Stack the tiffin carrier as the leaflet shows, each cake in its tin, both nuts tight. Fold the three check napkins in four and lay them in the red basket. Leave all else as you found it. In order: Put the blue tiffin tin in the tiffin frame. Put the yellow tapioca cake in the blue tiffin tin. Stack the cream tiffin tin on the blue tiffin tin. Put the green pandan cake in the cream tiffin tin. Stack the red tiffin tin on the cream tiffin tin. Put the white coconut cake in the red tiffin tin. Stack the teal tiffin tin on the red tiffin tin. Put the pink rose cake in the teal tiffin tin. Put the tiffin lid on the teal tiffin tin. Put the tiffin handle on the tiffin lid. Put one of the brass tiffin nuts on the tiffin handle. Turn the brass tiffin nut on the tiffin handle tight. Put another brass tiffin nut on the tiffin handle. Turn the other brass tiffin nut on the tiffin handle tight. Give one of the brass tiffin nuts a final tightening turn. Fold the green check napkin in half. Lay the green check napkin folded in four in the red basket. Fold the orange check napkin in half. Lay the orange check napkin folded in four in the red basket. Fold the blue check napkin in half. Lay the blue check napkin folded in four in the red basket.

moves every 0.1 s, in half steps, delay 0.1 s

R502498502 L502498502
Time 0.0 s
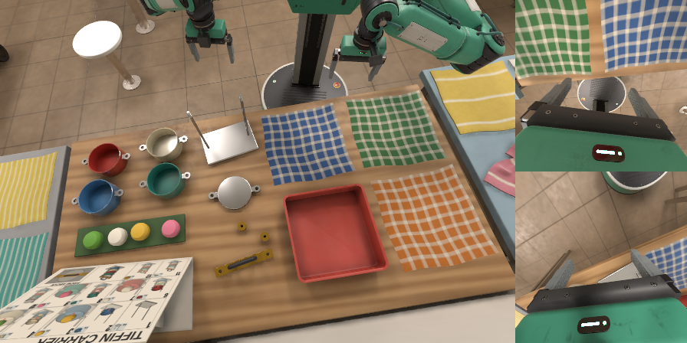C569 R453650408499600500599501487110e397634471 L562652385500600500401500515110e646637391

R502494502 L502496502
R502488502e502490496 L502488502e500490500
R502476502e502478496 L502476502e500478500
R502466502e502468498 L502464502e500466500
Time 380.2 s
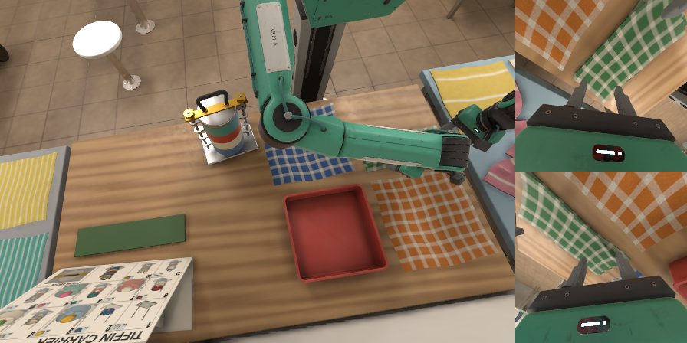C569 R596676324501594535444529422055e506609319 L635675340485598512429481568053e708599397

R510502508496532512500 L486500518488464494500
R510500508494532510504 L486500516488464496500
R510502508494532510500 L486500516488464496500e504498514
R510502506496532510500 L486502516490466496500
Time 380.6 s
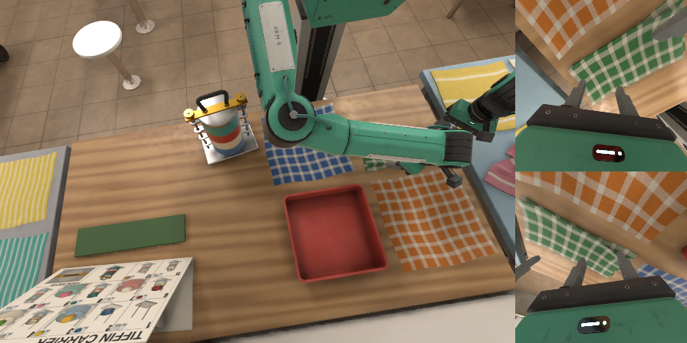C569 R599677325501595531426521437059e508608319 L632676343487599500413488548058e709599402

R510502508496532512500 L484502514490466496500
R508502508496534512500 L482502512488464496500
R510500508496532510500 L482500512488464494500
R510500508496532510500 L480500512488464494500
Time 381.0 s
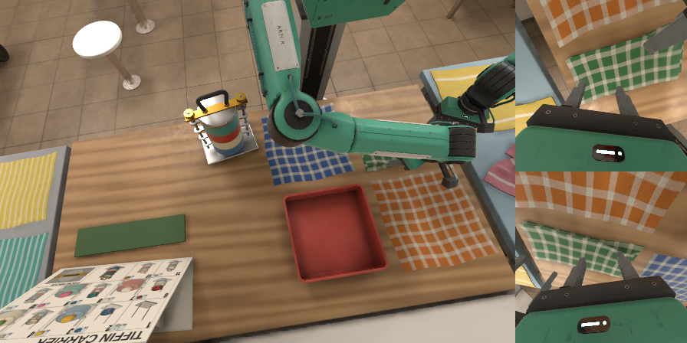C569 R601677326500596529411513456059e510608319 L630677345491599489403494525058e709601403

R510502508494532512500 L478500512488464496500
R510502508494532512500 L476502512488464496500
R512502512496532510500 L468506514490464494500
R516504514496532510500 L454508517490468494500
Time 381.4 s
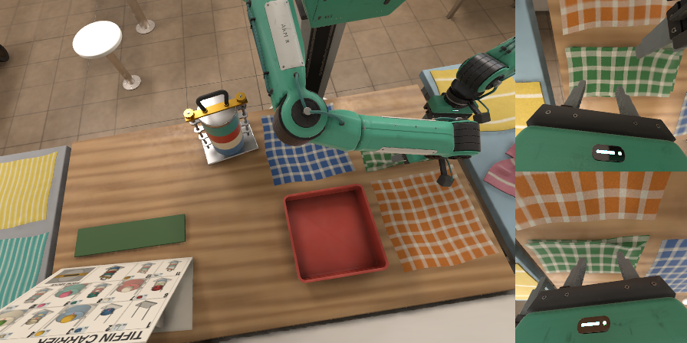C569 R605678328498597526402503480059e514608320 L624678348500598479400499497058e707607402

R528508522496524508500 L438510519492480498500e465546458
R538510527498516504500 L432512517496492500500e459544453
R534508526 L446510513500498500500
R522504518 L464506510
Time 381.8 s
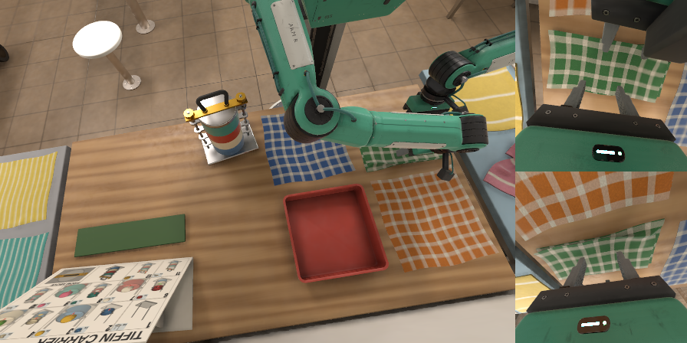C569 R611680332498597525400500490059e521609323 L613680351502597476400500490058e699616393

R510500508498500500500 L482500506
hold
R498498502
hold
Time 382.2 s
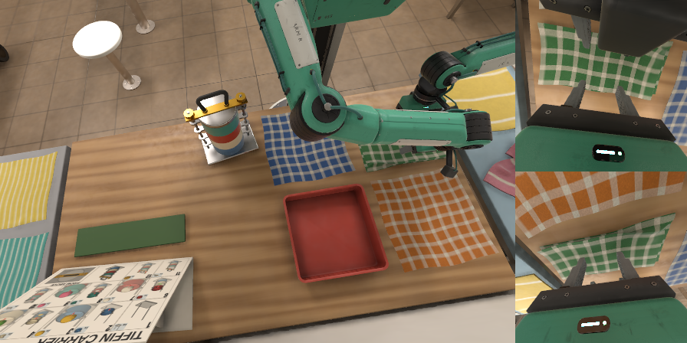C569 R613680333498597524400500490059e523609323 L611680351502597476400500490058e698618392

L498500500
R496504500 L498504500
R496510500 L498510502
R498518500 L496518504
R498524500 L496526504
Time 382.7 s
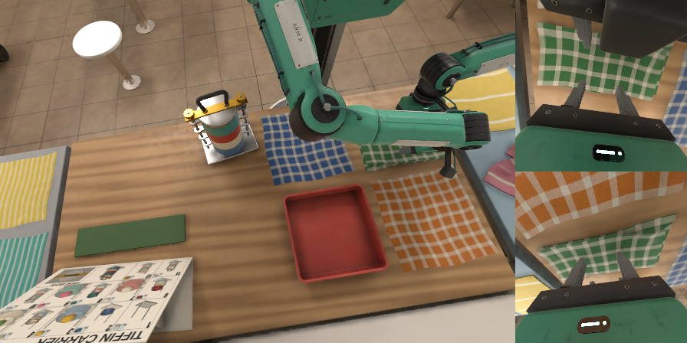C569 R612682333498597524400500490059e523611324 L611682351502597476400500490058e698619392

R498528498 L496530504
R498524498 L496528502498500498500
R498516500 L496520502
R498510500 L498510502
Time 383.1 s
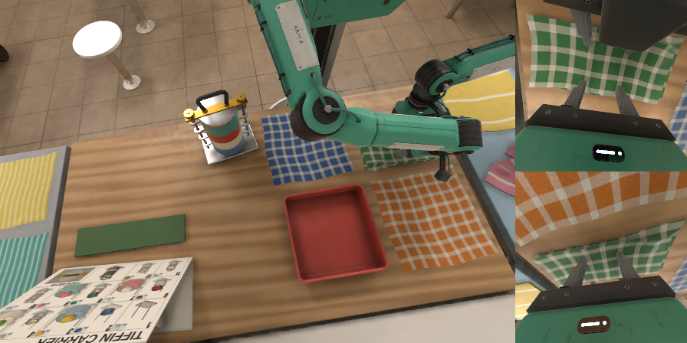C569 R612688332498597524400500490059e524613325 L610688352503597476400500490058e696622393

hold
hold
hold
L498498502
R498498502
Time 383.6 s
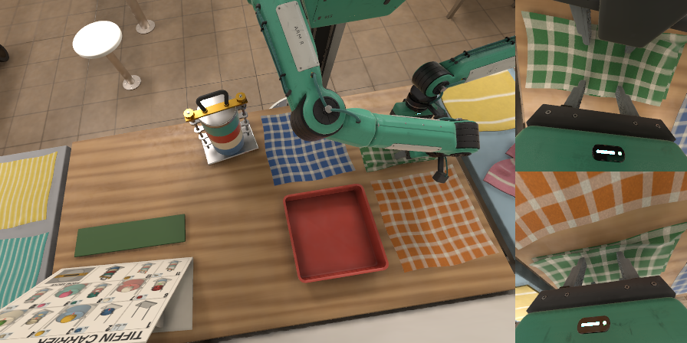C569 R612689332498597524400500490059e524613325 L610689352503597476400500490058e696622393

R498500504 L498502502
R498504504 L498504500
R498506504 L498504500
R498506502 L498504500
R498506504 L498504500
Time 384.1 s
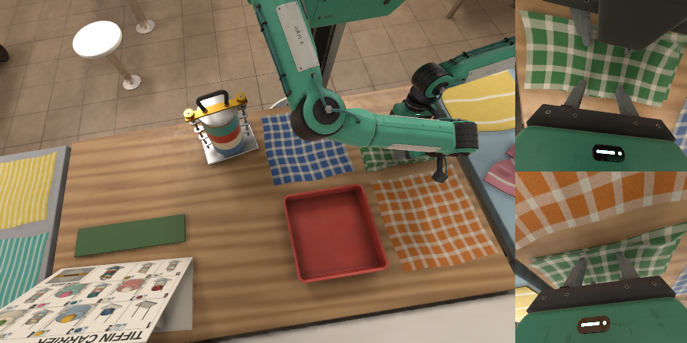C569 R613690333498597524400500490059e524614325 L610690351503597476400500490058e696622393

R498506504 L498504500
R498506504 L498506500
hold
hold
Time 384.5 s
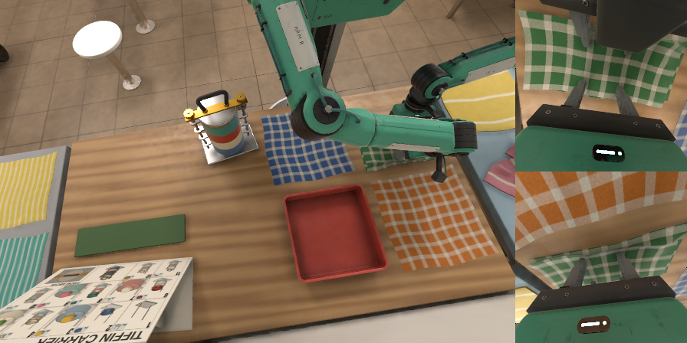C569 R613690333498597524400500490059e524614326 L610690351503597475400500490058e696622393

L498504500
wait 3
R496506502502498500495 L498504500500500500496
hold
R498504502500500500500
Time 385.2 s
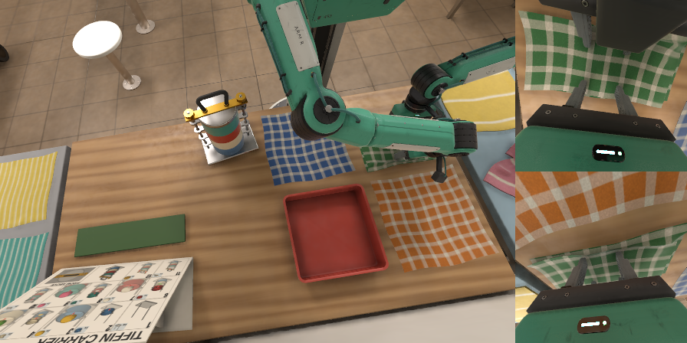C569 R612690333497597524401500489055e524614326 L610690351503597476400500490054e696622393

hold
R498506502500500500495 L500504500500500500495
hold
hold
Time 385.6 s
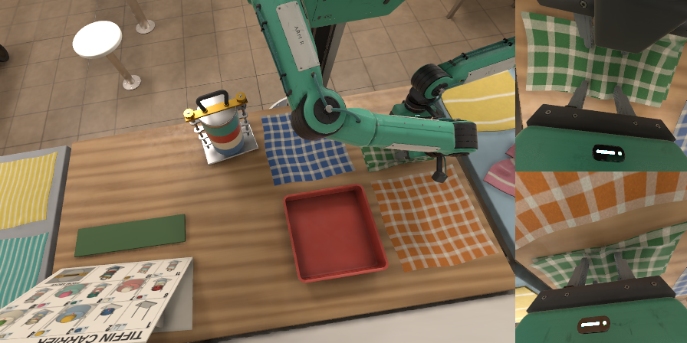C569 R613690333497597524401500489050e524614326 L610690351503597476400500490049e696622393

R496504502
R496504502500500500494 L500504500500500500495
hold
R498506502
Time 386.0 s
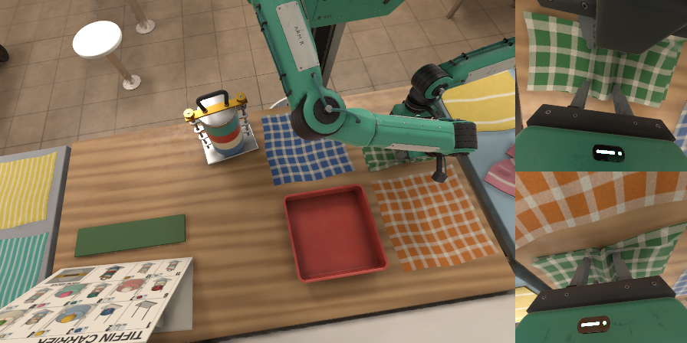C569 R613690333497597524401500489044e524614326 L610690351503597476400500490045e696622393

hold
R498506502500500500495 L498504502500500500494
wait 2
R496504502
R496504502500500500495 L498506500500500500495
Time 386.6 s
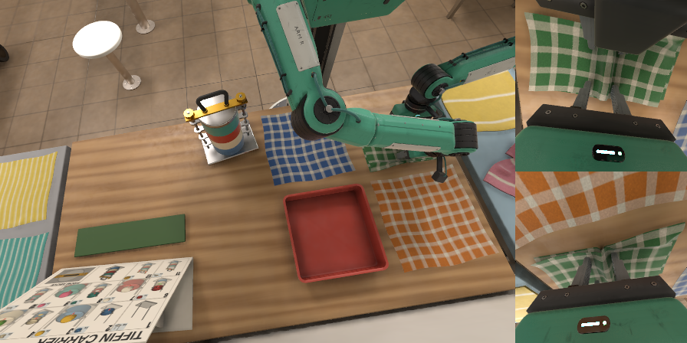C569 R613690333497597524401500489039e524614326 L610690351503597476400500490039e696622393

hold
R498506502 L500504502
hold
R496506502500502500495 L498504500500500500495
hold
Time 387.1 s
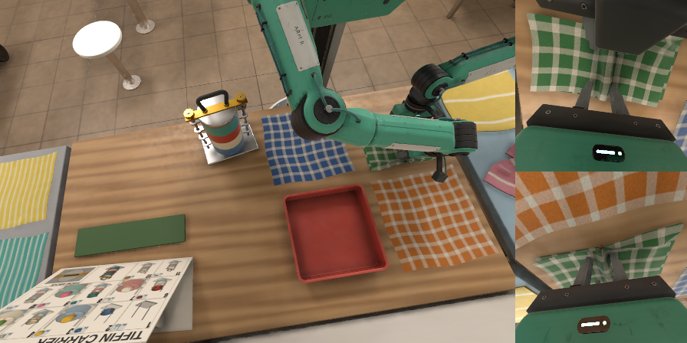C569 R613690333497597524401500489029e524614326 L610690351503597476400500490029e696622393

hold
hold
R498506502500500500495 L500506502500498500495
hold
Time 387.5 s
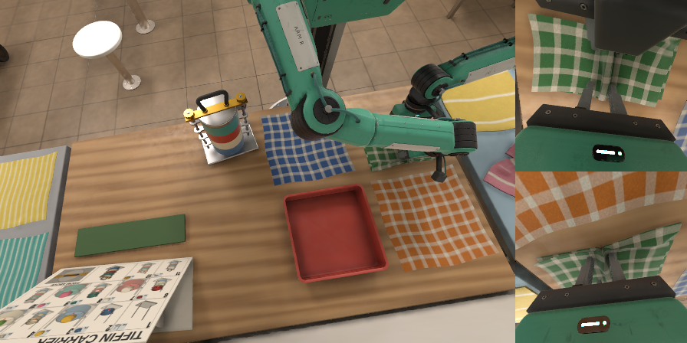C569 R613690333498597524400500490025e524614326 L610690351503597476400500490024e696622393

hold
L498504502
R496506500500500500494 L498504502500500500495
hold
L500506502
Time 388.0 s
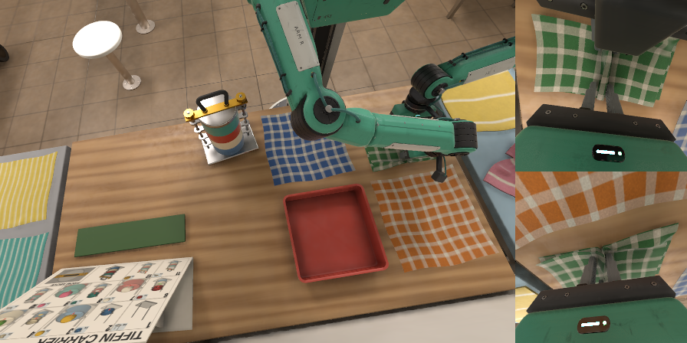C569 R613690333498597524401500490019e524614326 L610690351503597475401500490019e696622393

hold
R498504502500500500495 L498506502502500500494
hold
R498506502 L498504502
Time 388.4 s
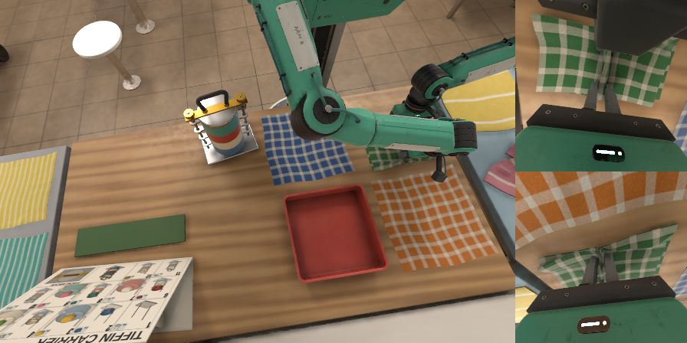C569 R613690333498597524401500490014e524614326 L610690351503597476401500490014e696622393

hold
R496506502500500500495 L498506500500500500496
hold
L498504502
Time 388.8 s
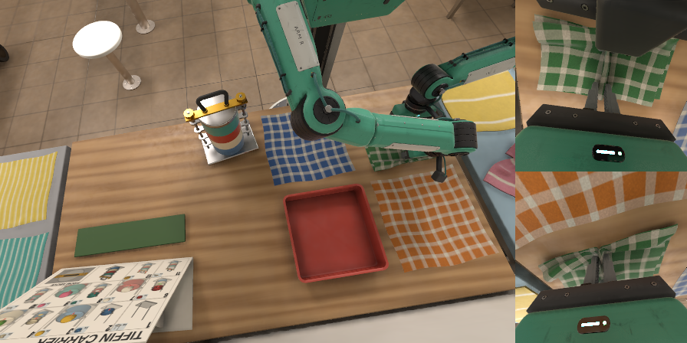C569 R613690333498597524401500490010e524614326 L610690351503597476401500490012e696622393

hold
R498506502502500500497 L498506502500500500494
hold
R498504502500500500504 L500504502500500500497
hold
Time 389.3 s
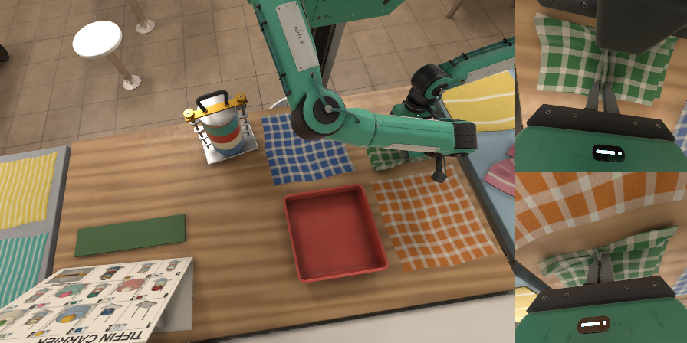C569 R612690333497597524401500490006e524614326 L610690351503597476400500490010e696622393

R498506502500500500495 L498506500500500500495
hold
L500504502
hold
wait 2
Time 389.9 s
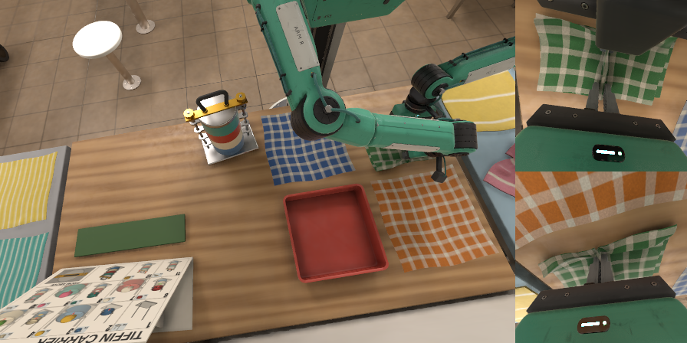C569 R612690333497597524401500490002e524614326 L610690351502597476400500490010e696622394

R498496502 L498496502
R498486502 L498486502
R498466500 L498466500
R496448502 L498448502
R496436502 L498438502
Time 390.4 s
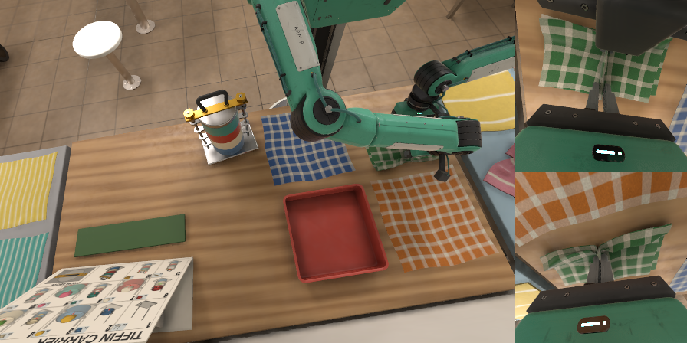C569 R612684333497597524401500490002e523611324 L610684351502597476400500490009e697621393

R498434500 L498436502
R498436498 L498436498
R498436496 L498436494e504472480
R496436492 L496438490e502472476
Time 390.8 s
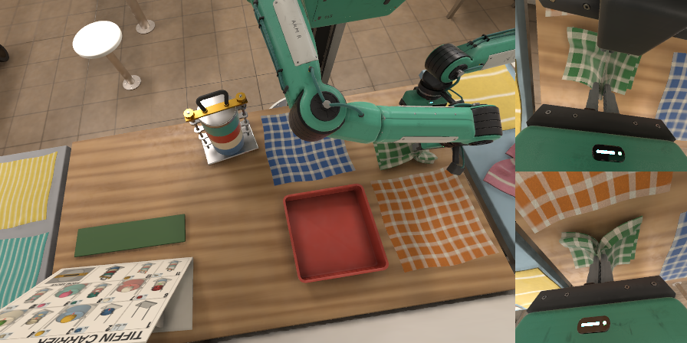C569 R612671333497597524401500490002e522605321 L611671351503597476400500490009e698616390

R496438486 L494438486e500474474
R494440480 L494440480
R494442474 L494442472
R492444468 L492446468
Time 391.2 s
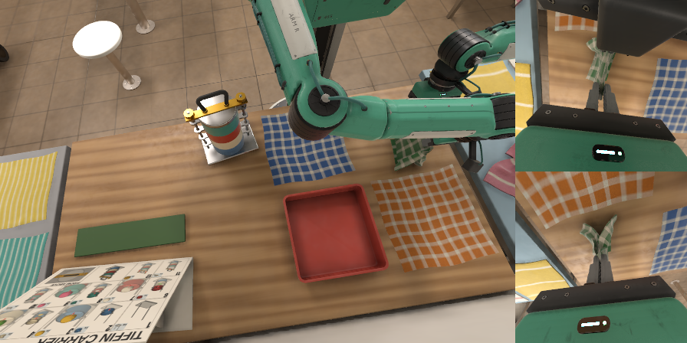C569 R612659328498597524401500490002e521598319 L610659346502597476400500490009e697611385

R489450462 L490450464
R485454458 L485454458
R481456456 L481456454
R475464456 L475462454
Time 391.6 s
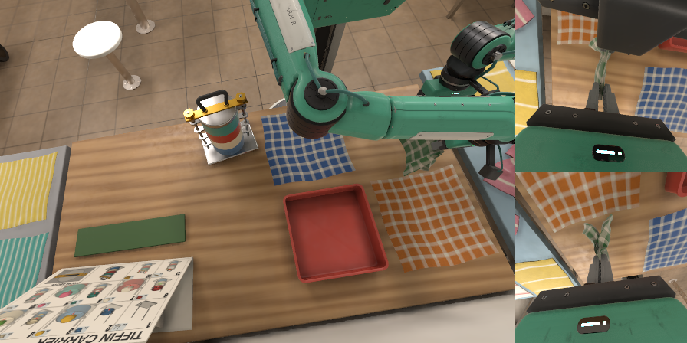C569 R609649320497597524401500490002e518592317 L607649338502597476400500490009e694607377

R469470454 L469470454
R465476452 L463478452
R461482453 L459484453e461494453
R457490455 L459490455e461494455
